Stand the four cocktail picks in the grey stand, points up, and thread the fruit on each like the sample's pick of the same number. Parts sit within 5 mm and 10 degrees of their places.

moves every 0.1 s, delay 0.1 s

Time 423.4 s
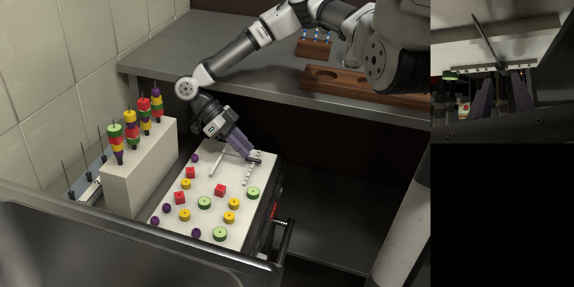C536 R526653451569563465535513593028e559565479

R499515500
R499508500
hold
hold
R500500500500500500472
hold
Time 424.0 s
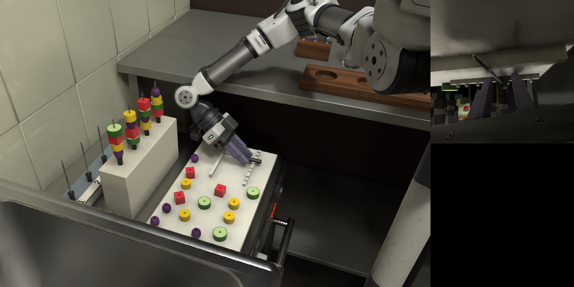C536 R525659451569563465535514593028e558569478

hold
hold
hold
hold
R500497500
R499485500500499500500e500487501
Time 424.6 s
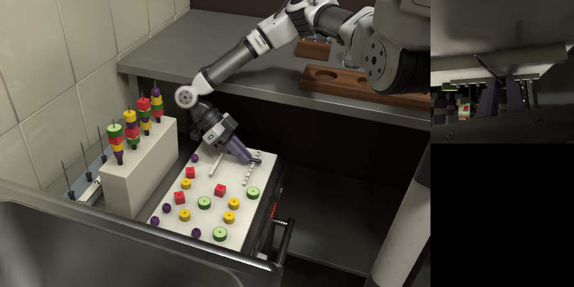C536 R525659451569563465535514593013e558569478

R497472500501498502500e501477502
R489461501501495505500e503469503
R482454502502491509500e503465501
R478451503502489511500e501464499
R478451503502489511500e503465498
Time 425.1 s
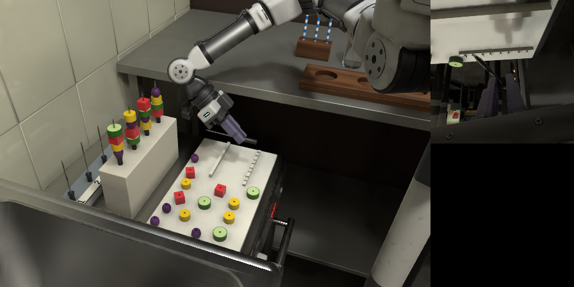C536 R520640452566571474524514596013e559556479

R478452502501489511500e502466496
R477452503501488512500e503467495
R476452503500488512500e505471495
R476452502500489512500e504473494
R475453502499489512500e504475494
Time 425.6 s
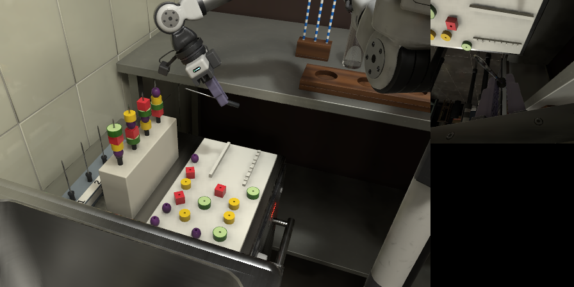C536 R507613453552585488499514599013e561538477

R473456503499488512500e502479494
R470462503499488513500e499485495
R466469503498488514500e497491496
R463478503497487514500
R461485504497487514500
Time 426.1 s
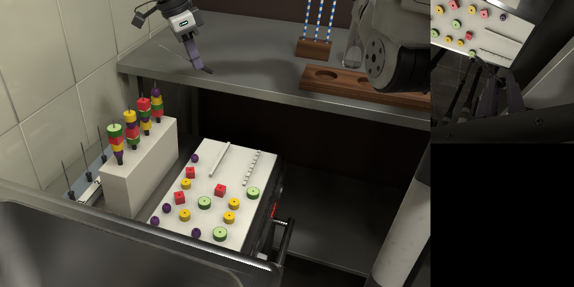C536 R491592455531595496473513596013e561528474

R459491504496488514500
R458495503496488514500e487509500
R457499503495488514500e485511500
R457502503495487513500e484516500
R459505504494487513500e485520501
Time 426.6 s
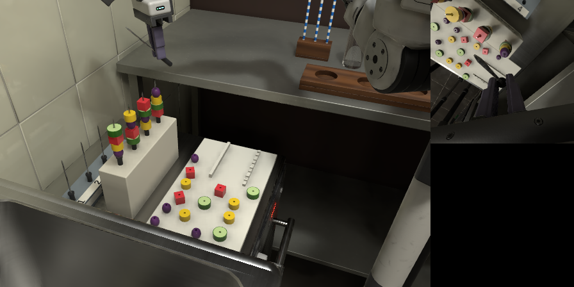C536 R468589457508599493449510585013e554532474

R461509503493488513500e487521501
R464515502492488513500
R468522502492488513500
R472530502491488513500
R477537501490489512500
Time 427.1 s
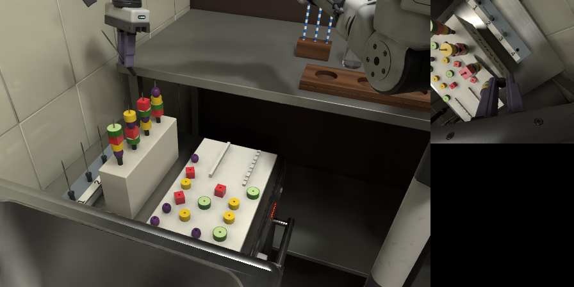C536 R449596459487597478428506569013e546545475

R483545500490489511500e499540502
R488550500490489510500e500543499
R490552500490489509500e498545496
R490553499490489509500e495544492
R491554499489489508500e491543488
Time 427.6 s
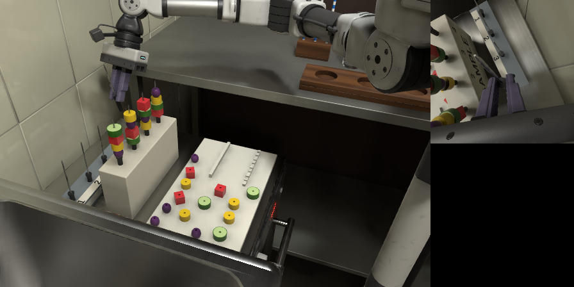C536 R441622459477587457414503552013e544568474

R491550500489490507500e486537484
R494542500493493505500e487529485
R497532500496496503500e491518489
R499517501
R500505500
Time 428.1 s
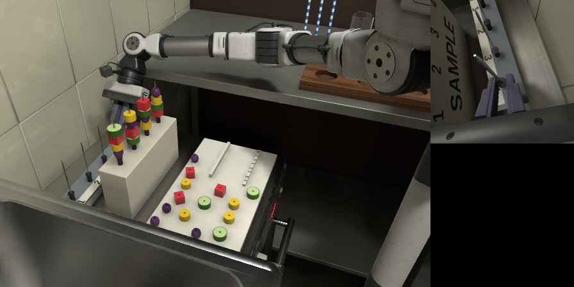C536 R437645459476577441408501539013e538586467

hold
hold
R500503500
R500506500499500501500
R500509499
